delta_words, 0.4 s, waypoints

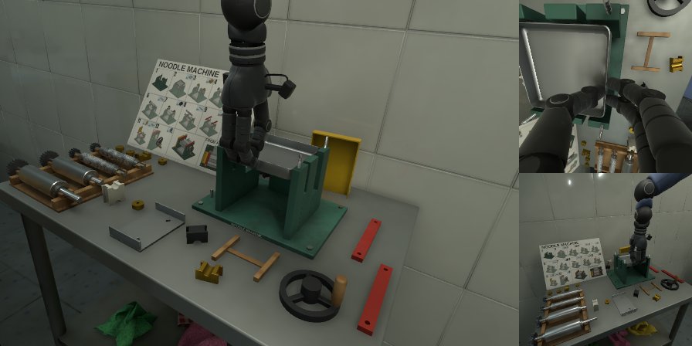R 1 230 585, 9 99 14, -51 16 -85, 0, tips 0 -10 176, 15 9 177, -15 9 177. Camera 1193, 4 42 91, 100 -8 0

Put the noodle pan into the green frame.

R right 1 down 85 near 1 tipaway 0t500529482i500478489m500479490
